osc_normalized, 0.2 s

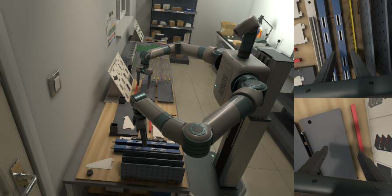R 596 -386 90, 0 0 -100, 91 -41 0, 84. L 562 275 111, -17 1 -98, 2 100 1, 40. Base. Camera 587 1045 861, -2 -85 -53, -100 -2 7

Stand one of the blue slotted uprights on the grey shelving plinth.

[0.000, 0.000, 0.000, 0.000, 0.000, 0.000, -0.31, -0.011, 0.000, -0.050, -0.006, 0.004, 0.000, 0.37, 0.000, 0.000, 0.000]
